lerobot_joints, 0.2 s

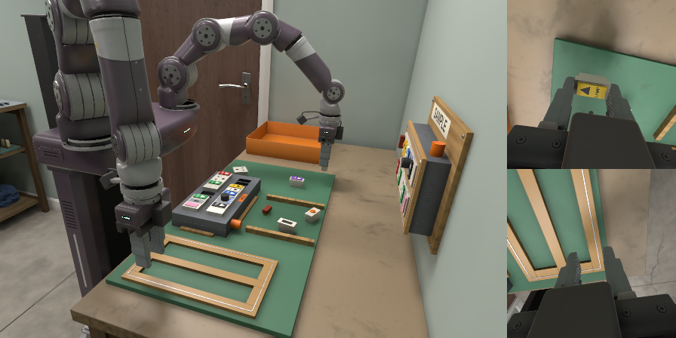R joints 32 18 31 121 1 10 -33, 294 -331 84, 0 0 -100, 0 -100 0, 33. L joints 10 44 25 66 -1 45 -8, 541 274 88, 0 1 -100, 3 -100 -1, 44. Torso joints 718. Base. Camera 630 -747 481, -28 87 -40, 95 32 3
{"right_j1.pos": 31.6, "right_j2.pos": 18.5, "right_j3.pos": 30.9, "right_j4.pos": 120.9, "right_j5.pos": 1.2, "right_j6.pos": 10.0, "right_j7.pos": -32.5, "right_grip.pos": 35, "left_j1.pos": 9.9, "left_j2.pos": 43.9, "left_j3.pos": 24.8, "left_j4.pos": 66.4, "left_j5.pos": -0.6, "left_j6.pos": 44.6, "left_j7.pos": -7.6, "left_grip.pos": 47, "t1.pos": 717.7, "forward.pos": 0.0, "left.pos": 0.0, "turn_left.pos": 0.0}

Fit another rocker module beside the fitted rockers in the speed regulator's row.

{"right_j1.pos": 31.6, "right_j2.pos": 18.5, "right_j3.pos": 30.9, "right_j4.pos": 120.9, "right_j5.pos": 1.2, "right_j6.pos": 10.0, "right_j7.pos": -32.5, "right_grip.pos": 35, "left_j1.pos": 7.9, "left_j2.pos": 36.5, "left_j3.pos": 26.5, "left_j4.pos": 72.7, "left_j5.pos": -0.4, "left_j6.pos": 44.5, "left_j7.pos": -14.3, "left_grip.pos": 36, "t1.pos": 717.7, "forward.pos": 0.1, "left.pos": 0.0, "turn_left.pos": 0.0}
